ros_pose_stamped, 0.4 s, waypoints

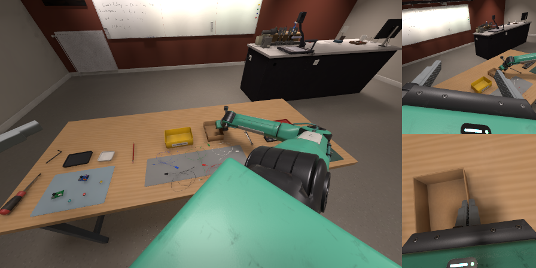R 473 -688 45, 45 -36 -82, -62 -79 1, 2. L 532 27 531, 34 -94 -7, -90 -30 -31, 110. Camera 108 -63 687, 47 -53 -71, -75 -66 0
right_pose: {position: {x: 0.4726, y: -0.6880, z: 0.0453}, orientation: {x: 0.902, y: -0.309, z: 0.283, w: 0.103}}
right_gripper: {position: 0.0023}
left_pose: {position: {x: 0.5323, y: 0.0274, z: 0.5312}, orientation: {x: 0.525, y: -0.511, z: 0.612, w: 0.300}}
left_gripper: {position: 0.1100}

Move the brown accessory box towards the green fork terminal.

right_pose: {position: {x: 0.4736, y: -0.6847, z: 0.0983}, orientation: {x: 0.902, y: -0.307, z: 0.286, w: 0.104}}
right_gripper: {position: 0.0000}
left_pose: {position: {x: 0.5324, y: 0.0273, z: 0.5311}, orientation: {x: 0.524, y: -0.510, z: 0.612, w: 0.300}}
